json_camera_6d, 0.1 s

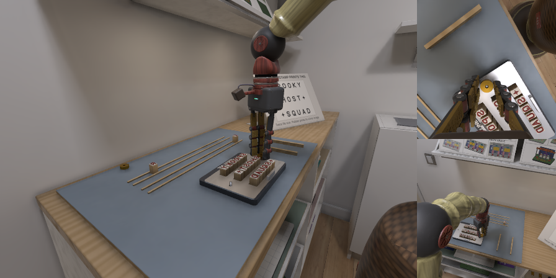R 155 33 559, 3 95 31, 37 28 -89, 28. Camera 261, -3 -95 -31
{"arm": {"position": [0.155, 0.033, 0.559], "rotation": [0.927, -0.147, 0.346, 0.374, 0.277, -0.885], "gripper": 0.028}}

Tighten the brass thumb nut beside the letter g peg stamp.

{"arm": {"position": [0.155, 0.034, 0.558], "rotation": [0.621, -0.260, 0.739, 0.783, 0.165, -0.600], "gripper": 0.028}}
